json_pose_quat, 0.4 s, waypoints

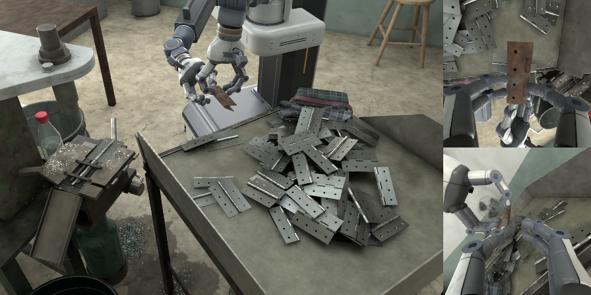R 442 562 139, -2 100 -2, 71 0 -71, 17, tips 0 -18 146, 12 16 147, -12 16 146. L 430 614 166, 18 5 -98, 98 4 18, 28, tips 0 24 131, 12 -21 131, -12 -21 131. Camera 778 1414 731, -31 -70 -65, -91 40 0
{"right": {"position": [0.442, 0.562, 0.139], "rotation": [0.651, -0.656, -0.281, -0.260], "gripper": 0.017, "thumb": [0.000, -0.018, 0.146], "index": [0.012, 0.016, 0.147], "middle": [-0.012, 0.016, 0.146]}, "left": {"position": [0.430, 0.614, 0.166], "rotation": [0.049, 0.689, 0.719, 0.078], "gripper": 0.028, "thumb": [0.000, 0.024, 0.131], "index": [0.012, -0.021, 0.131], "middle": [-0.012, -0.021, 0.131]}}

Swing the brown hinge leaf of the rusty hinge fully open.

{"right": {"position": [0.455, 0.564, 0.140], "rotation": [0.589, -0.586, -0.405, -0.383], "gripper": 0.016, "thumb": [0.000, -0.017, 0.146]}, "left": {"position": [0.429, 0.613, 0.166], "rotation": [0.049, 0.689, 0.719, 0.077], "gripper": 0.013, "thumb": [0.000, 0.004, 0.117], "index": [0.012, -0.005, 0.124], "middle": [-0.012, -0.005, 0.123]}}
